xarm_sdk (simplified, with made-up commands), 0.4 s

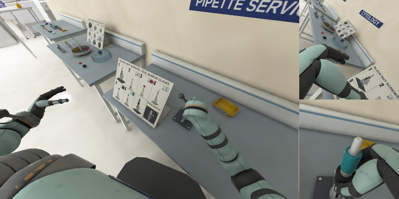R 488 -58 160, 36 33 -87, 66 -75 -1, 33, tips 13 16 104, 17 62 105, 3 62 105. L 248 465 329, 86 -50 -9, -49 -87 9, 81, tips 13 10 103, 18 -89 104, 3 -89 105. Base. Camera 110 30 624, 59 24 -77, 34 -94 -3
right.set_servo_cartesian([487.8, -57.7, 160.2, -179.7, -29.3, 41.2])
right.set_gripper_position(351)
right.move_thumb(12.9, 16.0, 104.2)
right.move_index(17.5, 61.9, 105.4)
right.move_middle(3.2, 61.9, 105.1)
left.set_servo_cartesian([247.8, 465.0, 329.0, 137.2, -82.8, 13.1])
left.set_gripper_position(850)
left.move_thumb(12.7, 10.3, 103.3)
left.move_index(17.8, -89.0, 104.3)
left.move_middle(3.4, -89.5, 105.3)
base.move(0.0, 0.0, 0.0)

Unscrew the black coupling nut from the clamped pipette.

right.set_servo_cartesian([488.0, -58.5, 158.6, -180.1, -28.9, 53.5])
right.set_gripper_position(170)
right.move_thumb(13.1, 21.2, 103.3)
right.move_index(17.6, 56.2, 104.6)
right.move_middle(3.2, 58.8, 104.8)
left.set_servo_cartesian([247.9, 464.8, 328.9, 137.5, -82.8, 12.8])
base.move(0.0, 0.1, 0.0)
